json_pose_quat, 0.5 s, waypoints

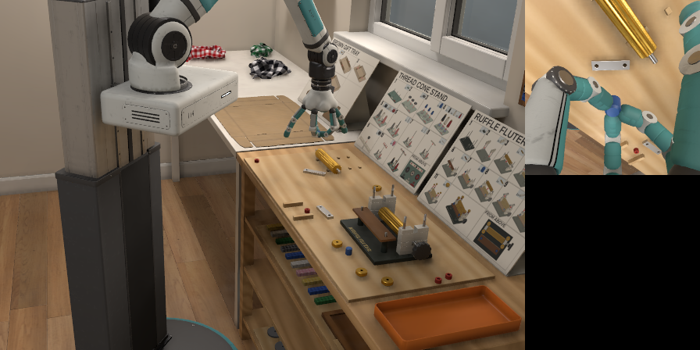R 305 490 134, 0 1 -100, 57 -82 -1, 10, tips 0 -13 131, 94 -31 143, 8 11 131, -7 10 132, -91 -29 145. Base. Camera 838 -1254 792, -35 85 -40, 92 39 3
{"arm": {"position": [0.305, 0.490, 0.134], "rotation": [0.006, -0.954, -0.300, -0.003], "gripper": 0.010, "thumb": [0.000, -0.013, 0.131], "index": [0.094, -0.031, 0.143], "middle": [0.008, 0.011, 0.131], "ring": [-0.007, 0.010, 0.132], "little": [-0.091, -0.029, 0.145]}, "base": [0.000, 0.000, 0.000]}

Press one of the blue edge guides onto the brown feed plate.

{"arm": {"position": [0.390, 0.374, 0.141], "rotation": [0.001, -0.934, -0.357, -0.001], "gripper": 0.000, "thumb": [0.000, 0.000, 0.120], "index": [0.090, -0.030, 0.145], "middle": [0.000, 0.000, 0.121], "ring": [0.001, -0.002, 0.121], "little": [-0.089, -0.029, 0.145]}}
